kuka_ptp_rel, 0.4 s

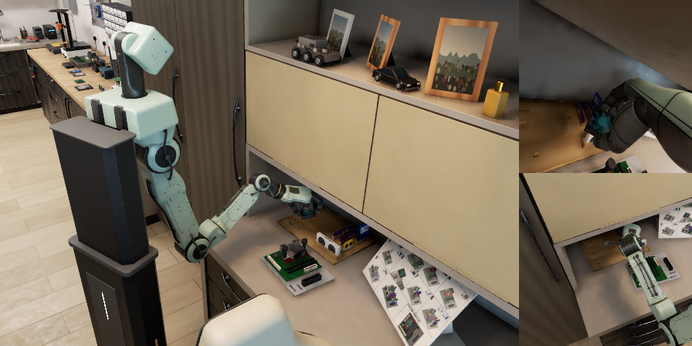R joints 15 8 113 -28 -69 44, 633 -234 186, 37 -16 -91, 48 -81 34, 53, tips 18 20 149, 31 91 150, 8 92 150, -13 51 68. Torso joints 642. Base. Camera -702 -895 1148, 73 49 -47, 56 -83 1

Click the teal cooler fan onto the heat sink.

PTP_REL {A1 -3.58, A2 0.18, A3 -0.16, A4 -10.35, A5 -11.21, A6 14.68}
GRIP(37.7)
SET_thumb({thumb_x 1.1, thumb_y 0.1, thumb_z 1.0})
